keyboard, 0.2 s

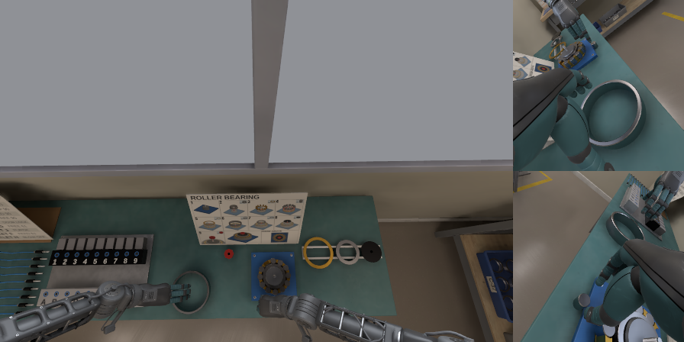R 46 973 -157, 0 100 0, -100 0 -1, 23, tips 15 21 124, 16 73 126, 7 44 74, -10 40 66. L -321 932 -117, 0 100 0, -100 0 -2, 96, tips 15 30 113, 21 -123 113, 4 -123 114, -13 -124 111. Base. Head 0 69. Camera 1031, 0 93 36, 100 0 0

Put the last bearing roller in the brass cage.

R> a1 f12 s1 x1
